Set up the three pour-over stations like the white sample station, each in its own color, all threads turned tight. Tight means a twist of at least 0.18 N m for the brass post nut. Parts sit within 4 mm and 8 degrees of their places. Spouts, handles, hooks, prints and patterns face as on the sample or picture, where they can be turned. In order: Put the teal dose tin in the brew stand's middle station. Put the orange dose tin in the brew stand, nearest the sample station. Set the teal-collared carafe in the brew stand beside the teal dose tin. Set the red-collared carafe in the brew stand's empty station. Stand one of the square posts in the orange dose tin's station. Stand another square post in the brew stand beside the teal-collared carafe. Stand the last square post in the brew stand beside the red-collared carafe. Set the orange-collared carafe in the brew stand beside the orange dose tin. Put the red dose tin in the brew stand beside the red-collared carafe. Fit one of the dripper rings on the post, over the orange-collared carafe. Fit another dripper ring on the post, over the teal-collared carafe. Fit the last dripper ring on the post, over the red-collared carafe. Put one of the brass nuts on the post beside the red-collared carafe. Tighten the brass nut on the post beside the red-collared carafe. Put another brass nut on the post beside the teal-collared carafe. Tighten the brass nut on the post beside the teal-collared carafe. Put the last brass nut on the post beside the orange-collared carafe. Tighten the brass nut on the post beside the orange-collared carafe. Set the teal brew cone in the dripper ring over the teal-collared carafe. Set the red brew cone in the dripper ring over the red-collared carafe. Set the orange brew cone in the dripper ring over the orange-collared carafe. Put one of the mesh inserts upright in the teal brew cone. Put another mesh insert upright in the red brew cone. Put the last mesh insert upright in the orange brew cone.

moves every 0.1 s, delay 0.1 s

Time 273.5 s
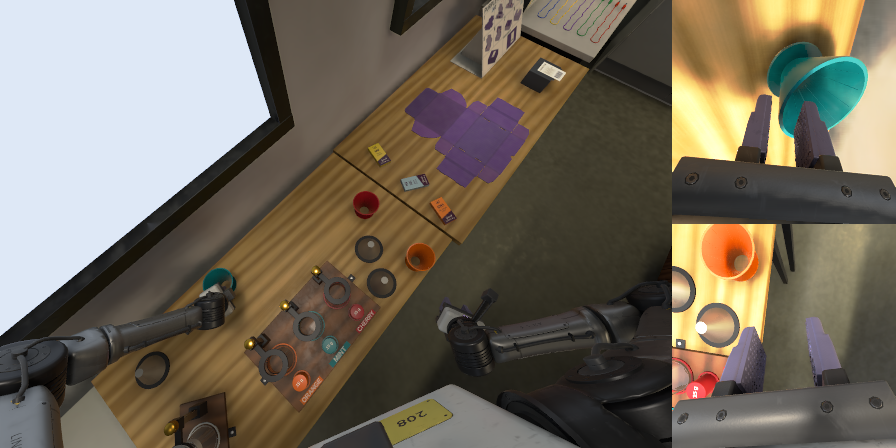C569 R579686261523583550591500458040e641614253 L406723274478592533449460576024e384612230 E480569

L498509503
L498505502
L499501501500500500497
hold
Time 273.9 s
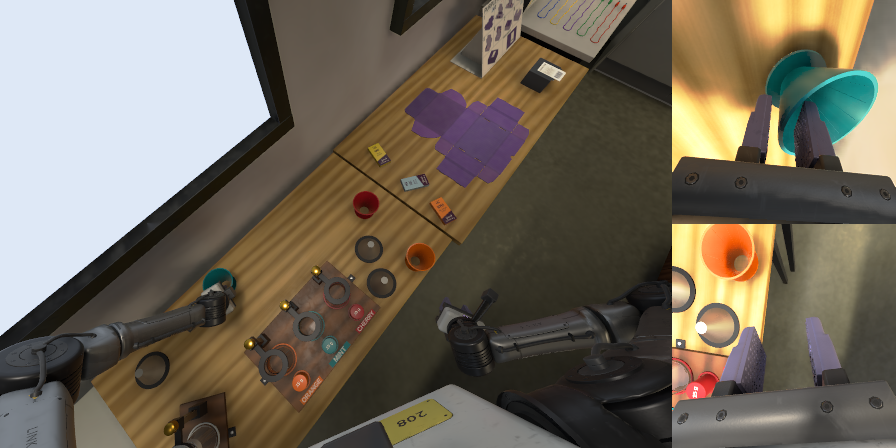C569 R579686261523583550591500458040e641614253 L405726275477592533449460576024e385614231 E480569

hold
L501500500500500500495
hold
L500500500500500500495
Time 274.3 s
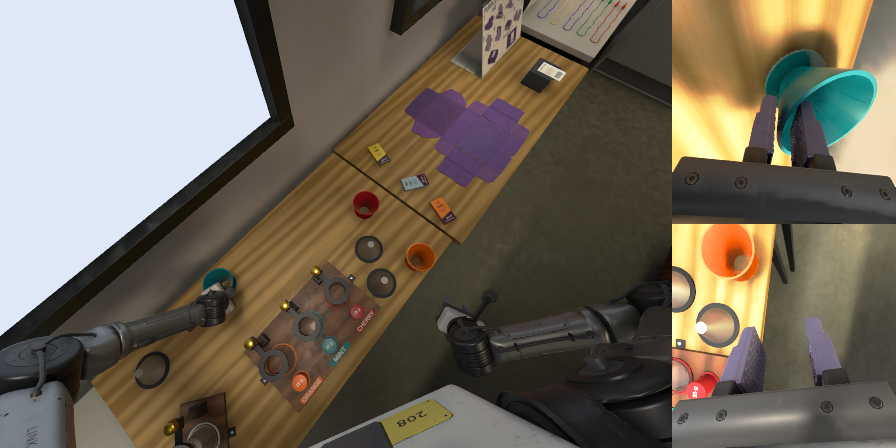C569 R579686261523583550591500458040e641614253 L405726275478592533449460576017e385614231 E480569

hold
L500500499500500500497
L500500500
L500500500500500500497
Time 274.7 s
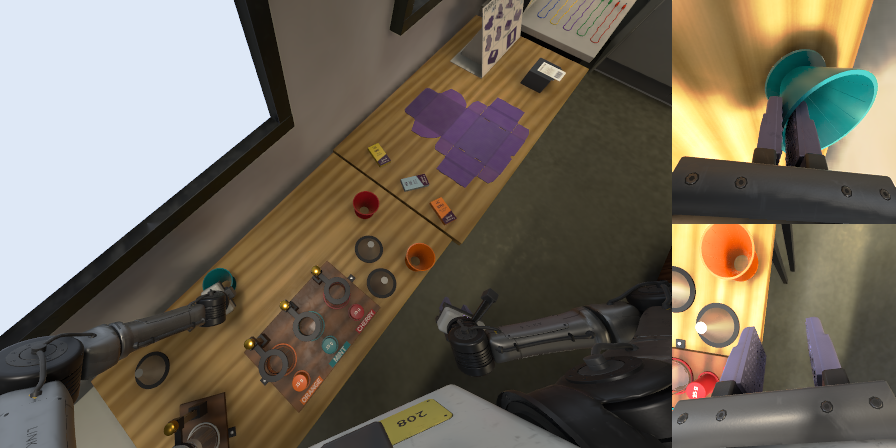C569 R579686261523583550591500458040e641614253 L405726275478592533449460576008e385614231 E480569

hold
hold
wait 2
L500495500
L500487500
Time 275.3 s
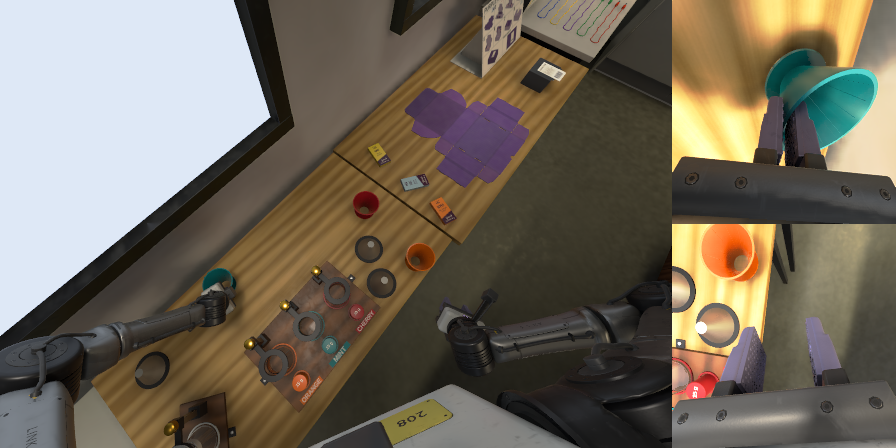C569 R579686261523583550591500458040e641614253 L405726275477592533449460576007e385613230 E480569

L499474501
L499462500
L501454500
L505451498500501500500
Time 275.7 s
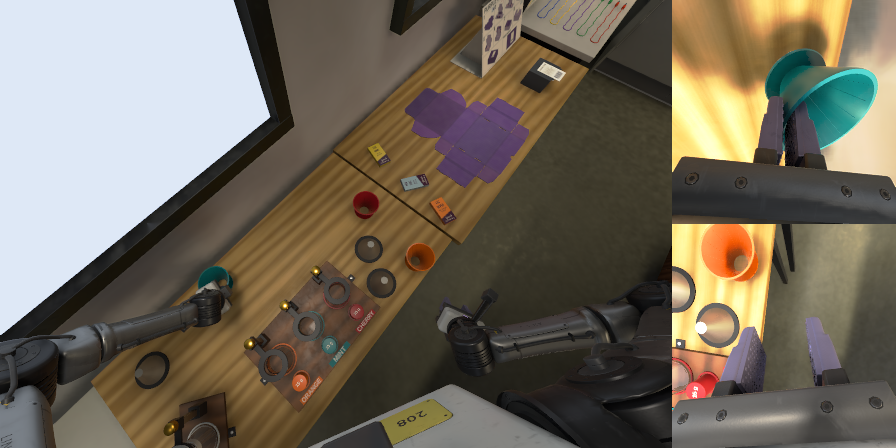C569 R579686261523583550591500458040e641614253 L405713275478592533449460576007e378603229 E480569

L512454495500502500500
L519460490500504500500e488481490
L529468486500506500500e494490494
L538474482500507500500
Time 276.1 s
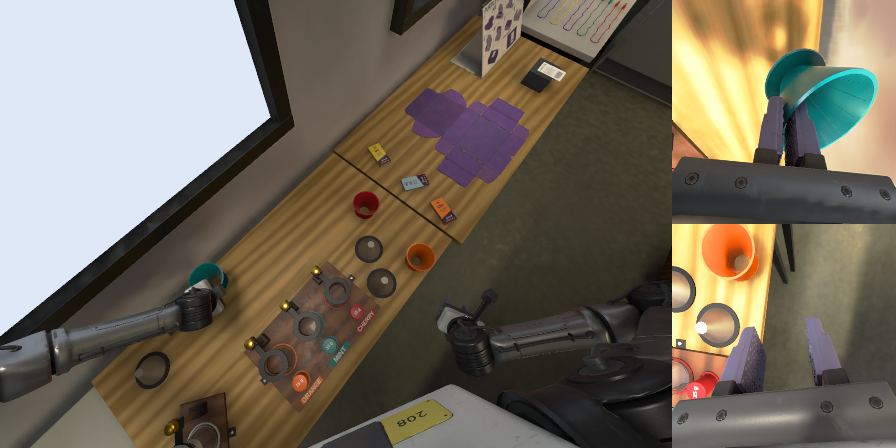C569 R579686261523583550591500458040e641614253 L411694272479592534452460578007e372593225 E480569

L544479480500507500500
L547482478500508500500
L548483477500509500500
L548483477500509500500
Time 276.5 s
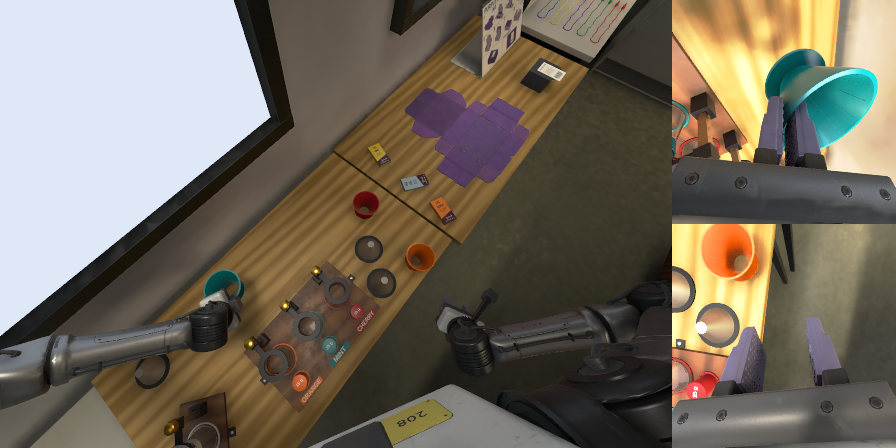C569 R579686261523583550591500458040e641614253 L430685263483592536462460583007e375595229 E480569

L548482477500508500500
L547482478501508500500
L547482478501509500500
L548482477500509500500
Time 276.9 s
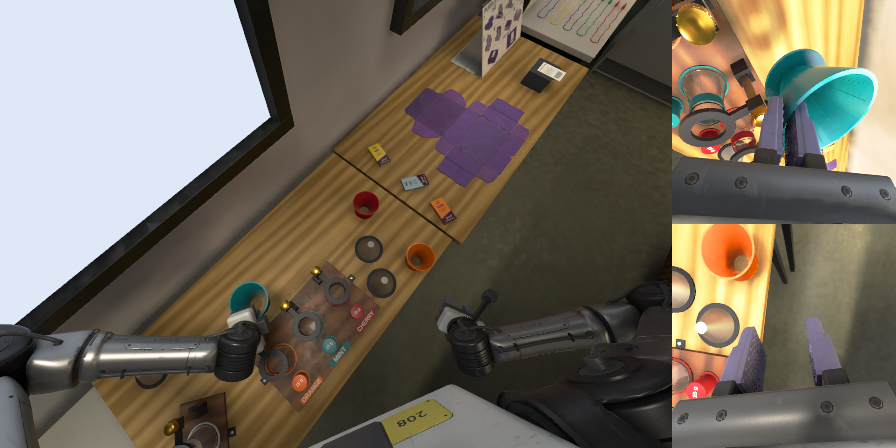C569 R579686261523583550591500458040e641614253 L451677253488591539473459587007e383603238 E480569

L548483477500509500500
L547485478500508500500
L540495481500508500500
L531508485500508500500
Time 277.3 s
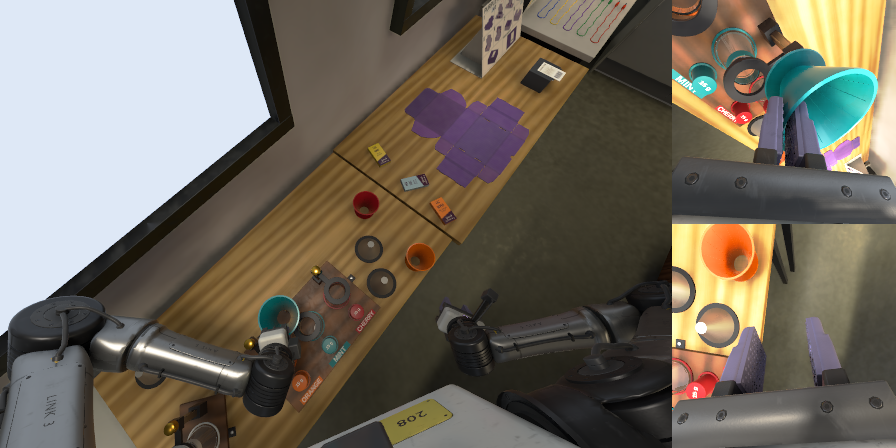C569 R579686261523583550591500458040e641614253 L469671244492591540483459590007e395611247 E480569

L518525491500507500500
L508536496500505500500
L502533499500503500500
L500522500500502500500e500508494
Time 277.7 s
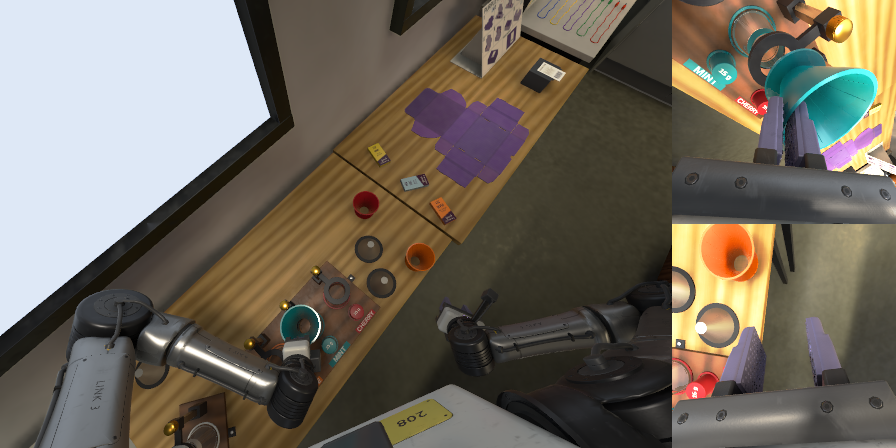C569 R579686261523583550591500458040e641614253 L478682240496591540493459591007e406620248 E480569

L499510500
L499503500
L500500500
hold
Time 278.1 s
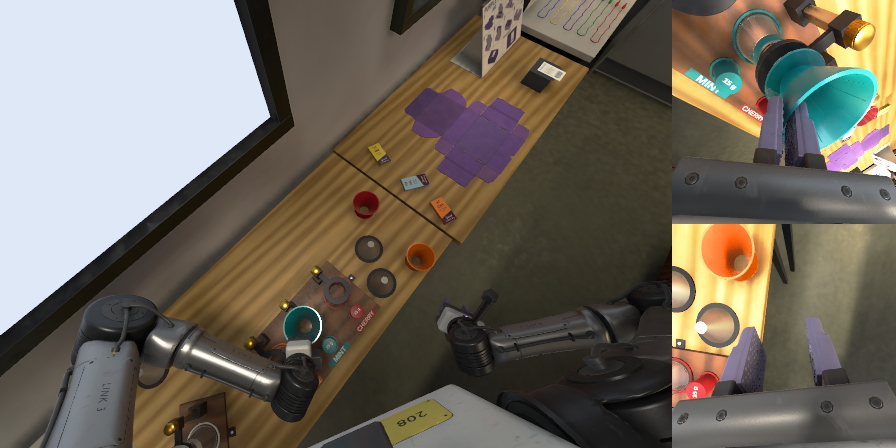C569 R579686261523583550591500458040e641614253 L478686240497591540494460591007e405621247 E480569

hold
L500501500
L501503500501500500500
L501505500
L500507500
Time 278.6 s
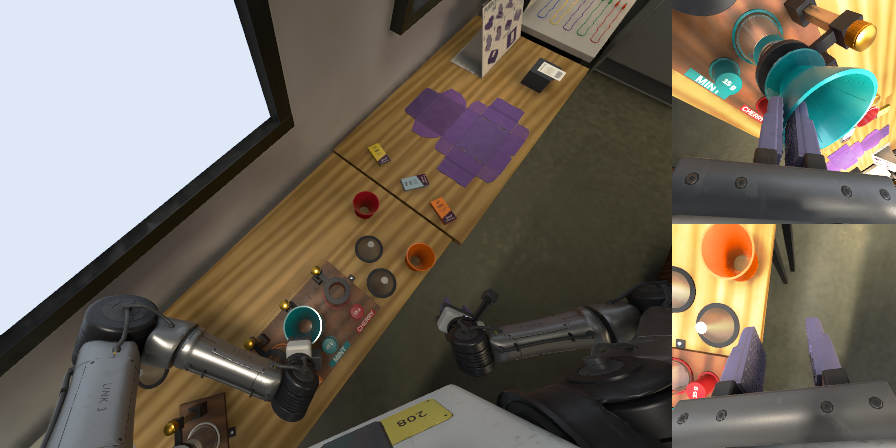C569 R579686261523583550591500458040e641614253 L478687240497591541494459591007e406622247 E480569

L500507500
L500507500
L500506500
L500507500
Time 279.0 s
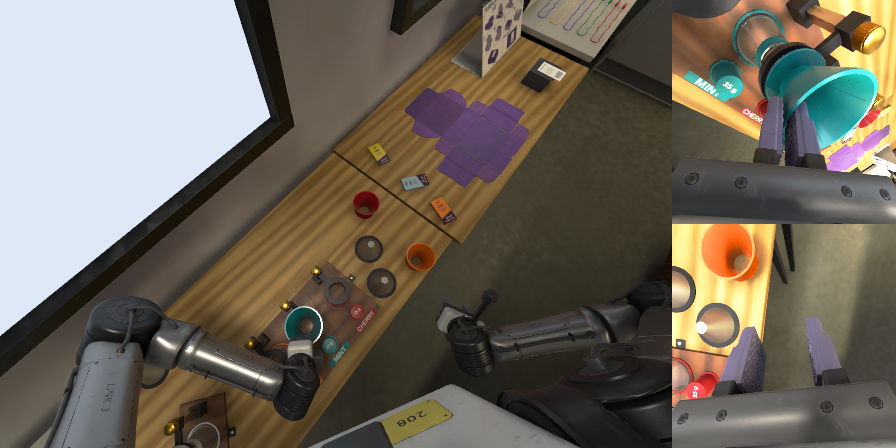C569 R579686261523583550591500458040e641614253 L478689240496591541494458591007e407623246 E480569

hold
hold
hold
L499502502
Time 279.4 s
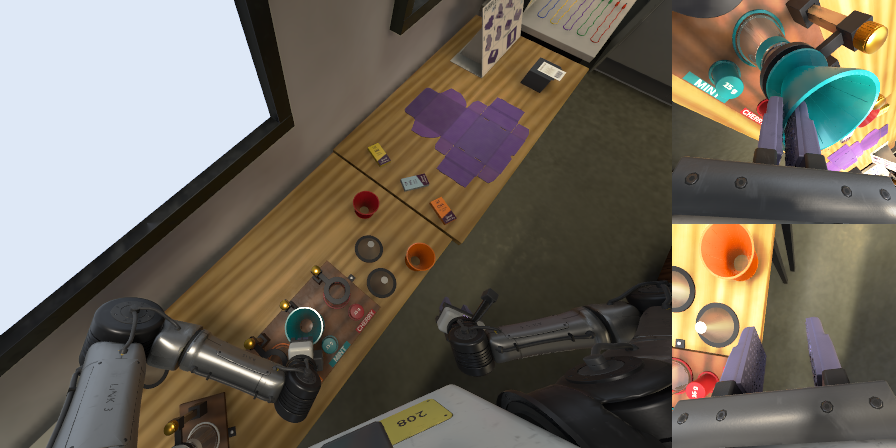C569 R579686261523583550591500458040e641614253 L479690239496590542494457590008e407623246 E480569

L499499502
L499493502
L499488501
L499487500
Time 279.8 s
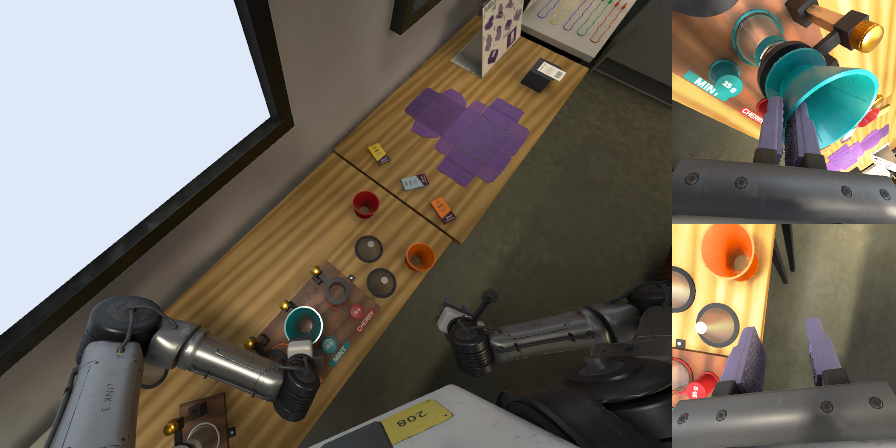C569 R579686261523583550591500458040e641614253 L478688240496591541494459591007e407622247 E480569

L500491500
hold
L500498500
hold
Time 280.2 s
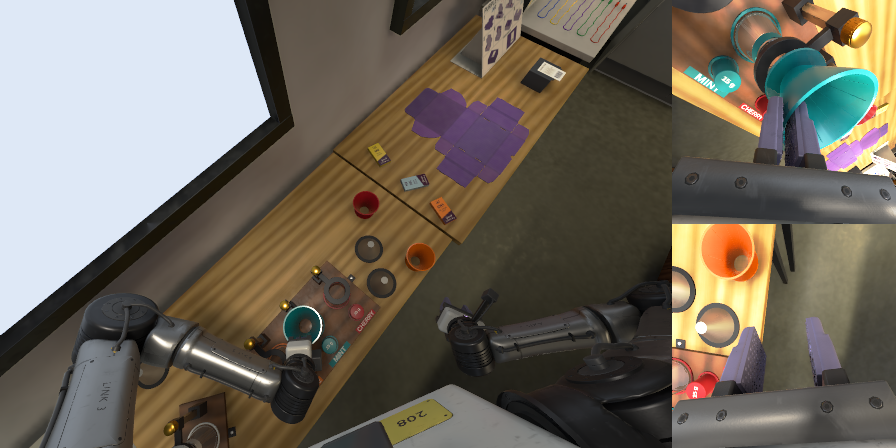C569 R579686261523583550591500458040e641614253 L478685240497591541494459591007e406621248 E480569

hold
L500502500
L501504500
L501505500500500499500
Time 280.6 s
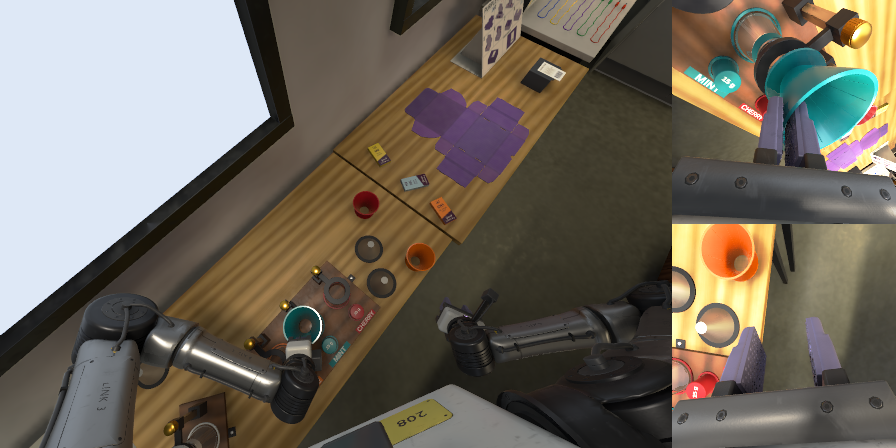C569 R579686261523583550591500458040e641614253 L478686240497591541494459591007e406621247 E480569

L500505500
L499506500
L500506499
L501507499
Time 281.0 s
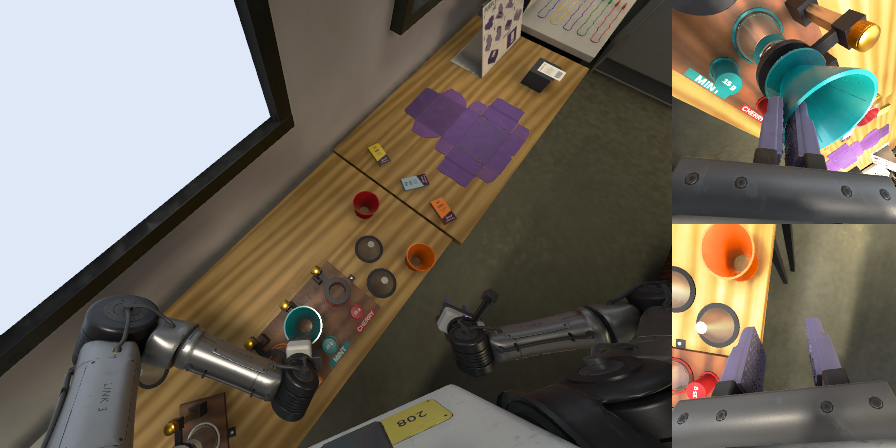C569 R579686261523583550591500458040e641614253 L478688240497591541493459591007e406622247 E480569

L500507500
L500507501
L500505500
L500503500
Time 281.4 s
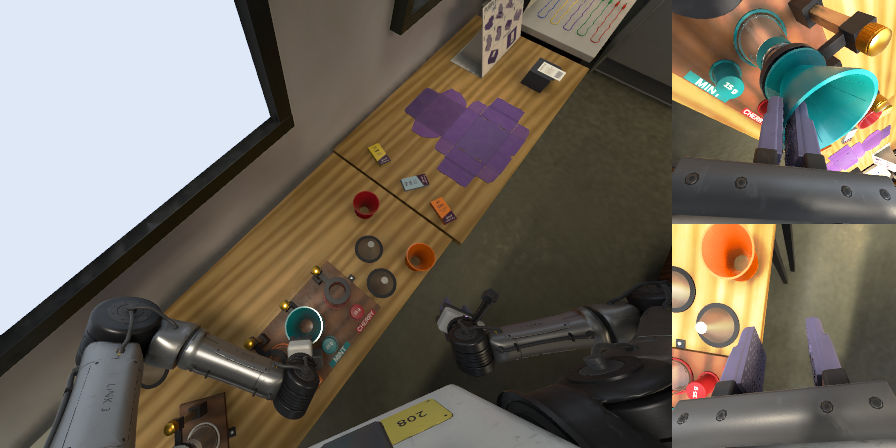C569 R579686261523583550591500458040e641614253 L478691240497591541493459591007e406622246 E480569

hold
hold
L500501500500500500514
hold
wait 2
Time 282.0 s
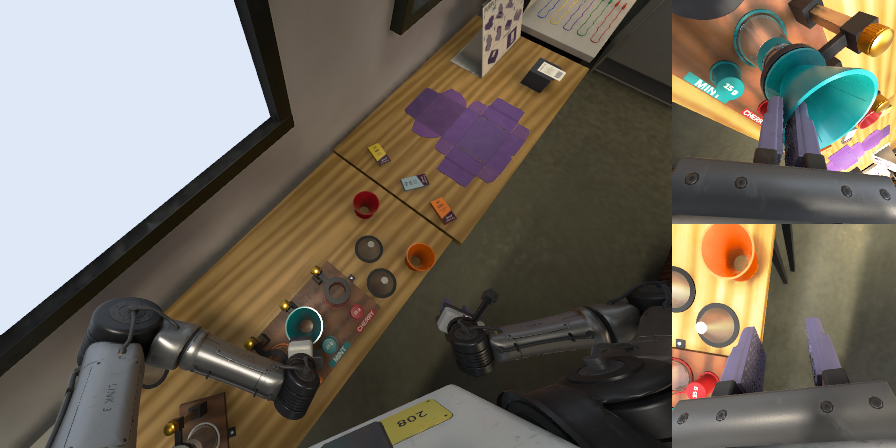C569 R579686261523583550591500458040e641614253 L478691240497591541493459591010e407623246 E480569

hold
hold
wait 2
R498501505500501501494 L500495498
R494503511500503503500 L500488495
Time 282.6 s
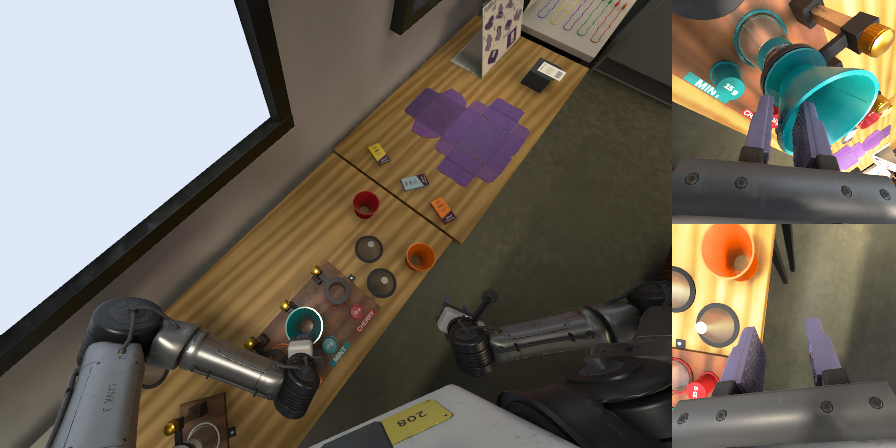C569 R579686262523583550591500458040e641614253 L478691240497591541493459591021e406623246 E480569

R488507521500507505500 L500480493
R484510529500509508500 L500474492
R480512538500511510500 L500472495
R477514543500513511500 L500475498e497494502
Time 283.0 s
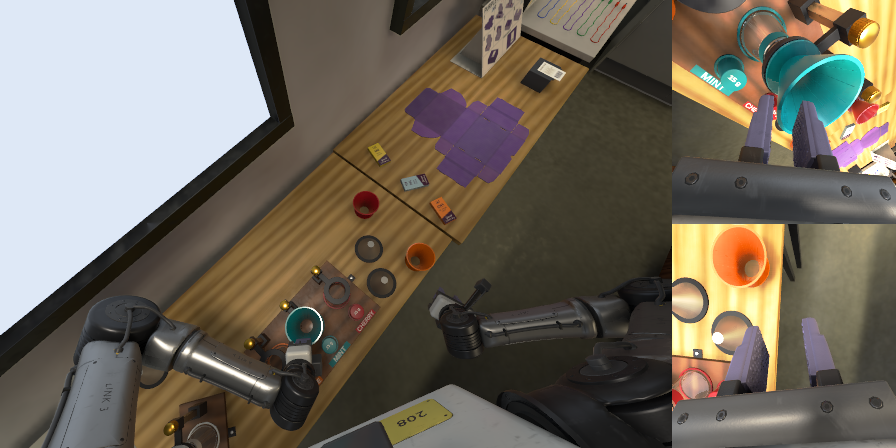C569 R573689272521585548585508449034e638618256 L478682237498591541493459591021e406621248 E480569

R474514545500514511500 L500485500
R474514545500515512500
R475514546500514512500
R476514546500514512500
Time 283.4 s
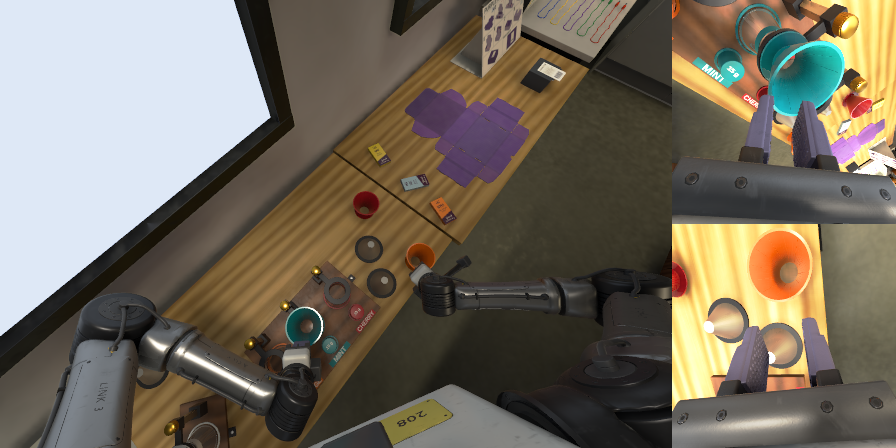C569 R563696291516589544570521432034e629625261 L479677236497591541493459591021e405620248 E480569

R475514545500514512500
R475514545500514512500
R475514545500514512500
R475514546500514512500
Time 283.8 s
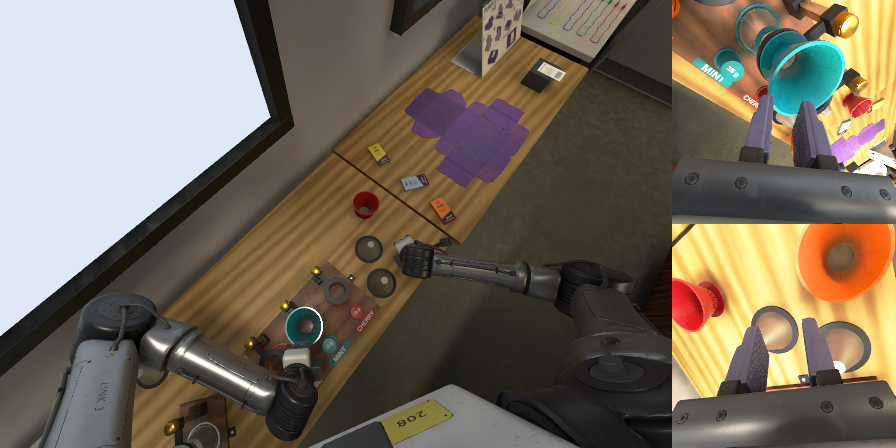C569 R552702311509591541549532419034e618633266 L479677236497591541493459591021e405620248 E480569

R475514546500514512500
R475514546500514511500
R475514545500514511500
R476514543500513511500
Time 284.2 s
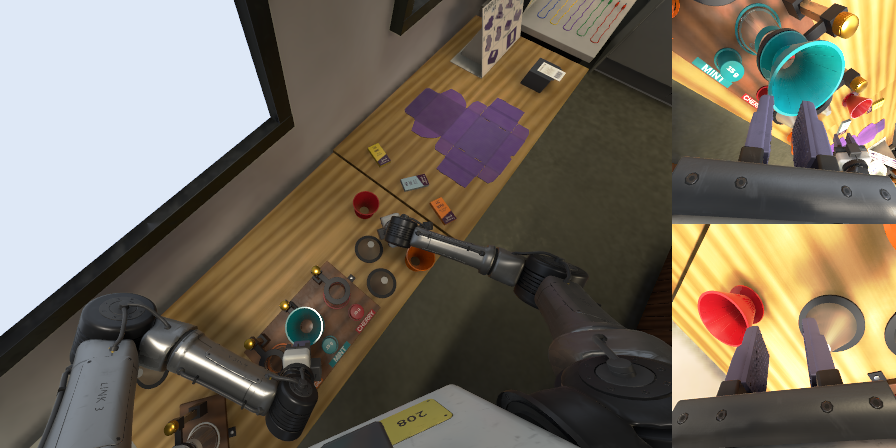C569 R543708329502592539528537411034e607638271 L479677236497591541493459591021e405620248 E480569

R482517532500509509500
R489518519500506505500
R496513508
hold
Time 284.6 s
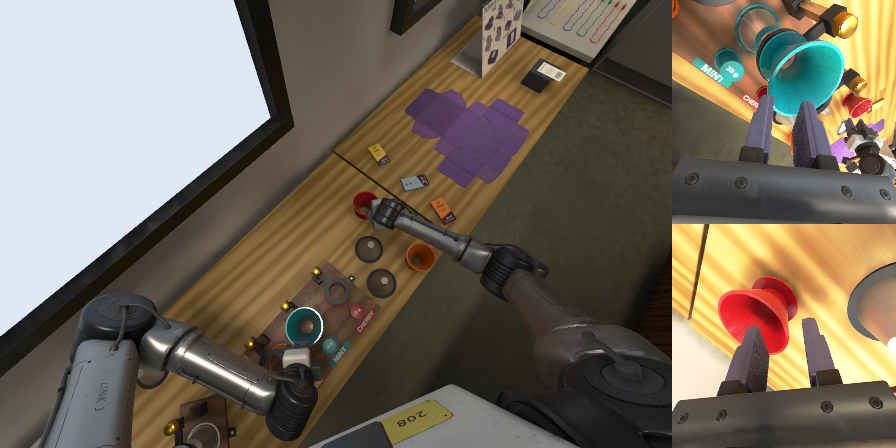C569 R535715343496592539509539408034e594642275 L479677236497591541493459591021e405620248 E480569

hold
hold
hold
hold
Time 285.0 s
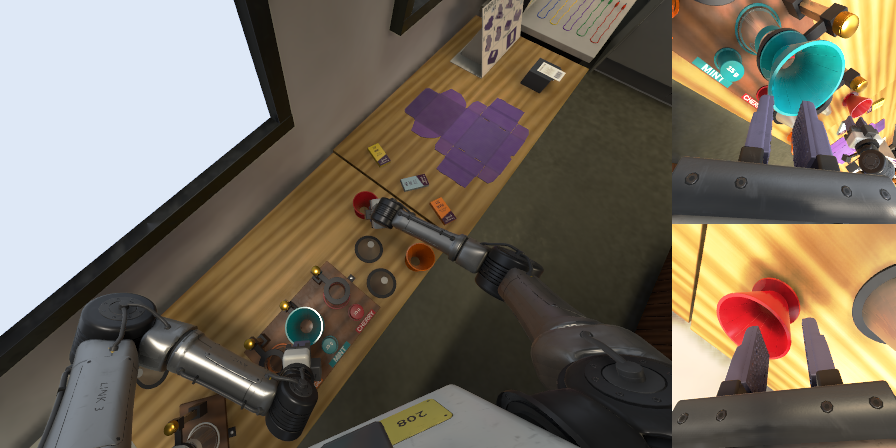C569 R534716344496592539509539409034e592642275 L478677236497591541493459591021e405620248 E480569

R497503501501500500495
R493506502
R489510503
R488513505500500500495
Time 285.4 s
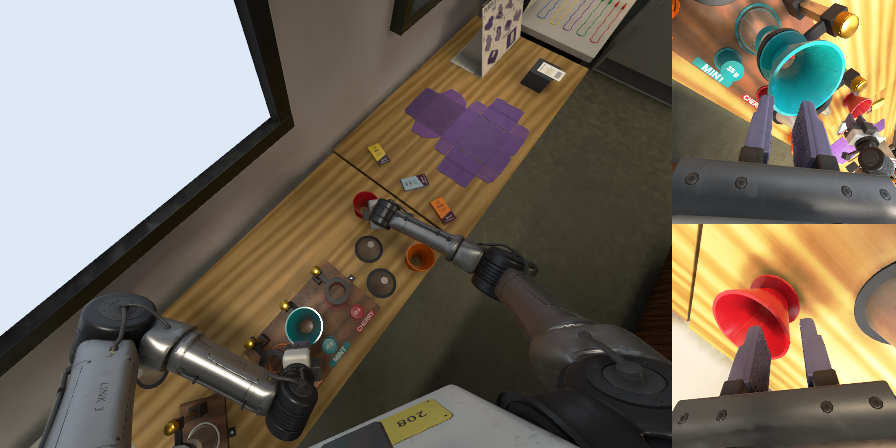C569 R532718345496592540509540409029e589643276 L478677236497591541493459591021e405620248 E480569

R490516507500500500495
R494516508500500500497
R498513506
R500510504
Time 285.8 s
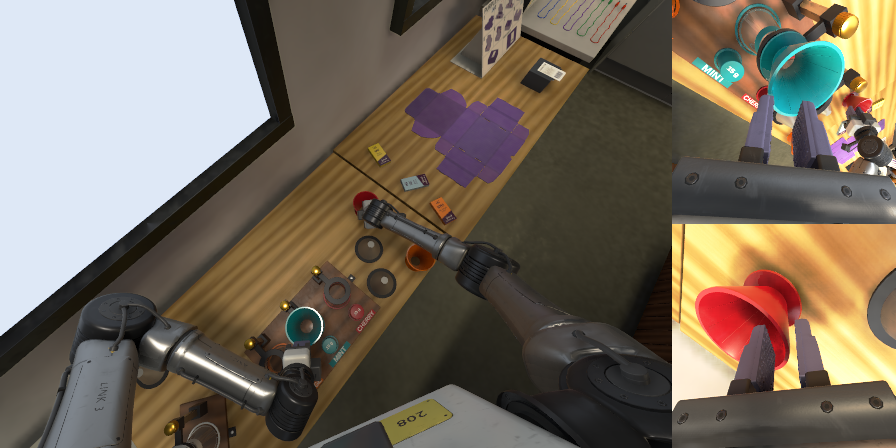C569 R529725347496592540509540409022e581644277 L479677236497591541493459591021e405620248 E480569

R500505502
hold
hold
R500500500500500500495
hold
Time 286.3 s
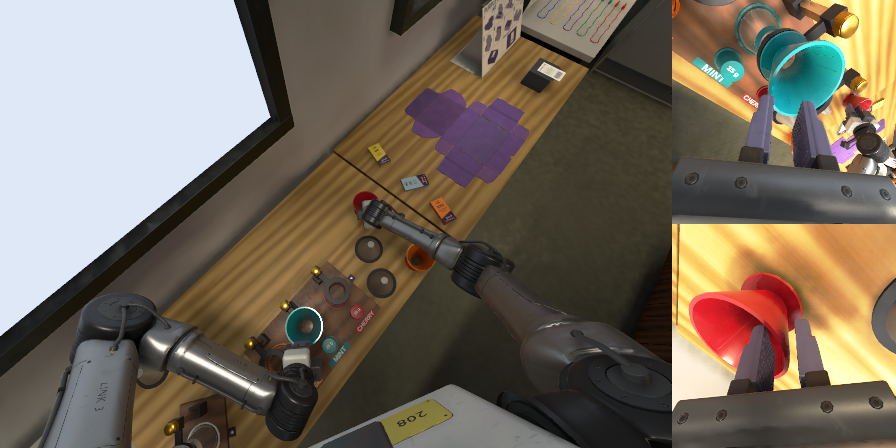C569 R529726348496592540509540409022e580645278 L479677236497591541493459591021e405620248 E480569

R500500500
hold
R500500500500500500495
hold
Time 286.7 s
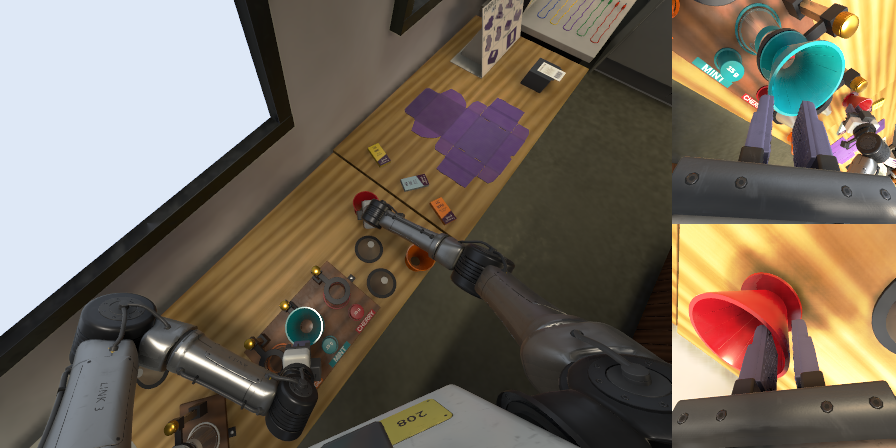C569 R529726348496592540509540409012e580645278 L479677236497591541493459591021e405620248 E480569

R500500500500500500496
hold
R500500500500500500497
hold
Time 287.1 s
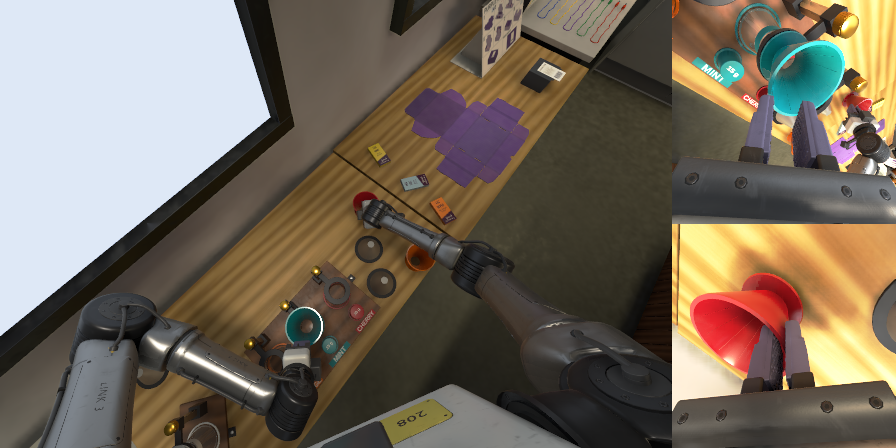C569 R529726348496592540509540409008e580644278 L479677236497591541493459591021e405620248 E480569

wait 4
R500501499
hold
hold
R499487496500499500500
R497474490500497500500
R494469477500493500500
